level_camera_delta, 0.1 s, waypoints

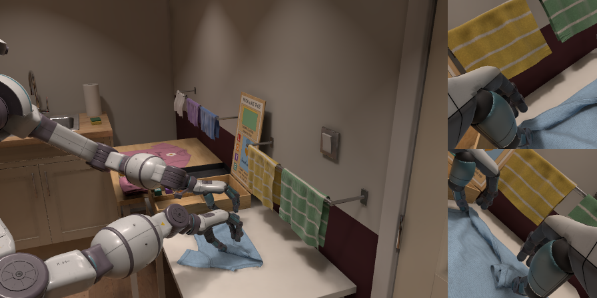R 6 693 1115, 44 88 18, 71 -47 52, 32, tips 21 32 154, 30 84 155, 6 84 155. L 9 690 1327, 49 87 0, -87 48 -10, 31, tips 21 -32 153, 30 -84 155, 6 -84 154. Base. Camera 1543, 0 31 95, 100 1 0

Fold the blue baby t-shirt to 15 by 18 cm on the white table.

R484483491505505514499t500500500i500501500m500500500 L482474501496501503501t500501500i500500500m500500500 B500500500
